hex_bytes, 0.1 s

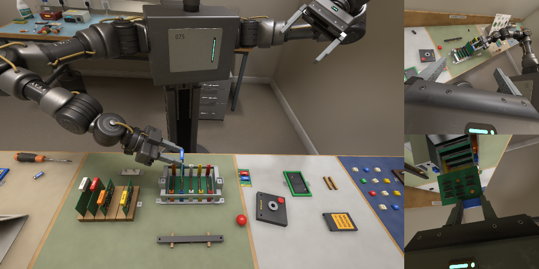R -43 469 367, 86 50 3, -4 0 100, 39. L 278 167 526, -66 58 -47, -72 -33 61, 110. Base. Camera 639, 5 71 70, 100 -7 0

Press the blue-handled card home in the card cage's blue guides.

81E7FF812800800800BC7800800800800800800000800800800
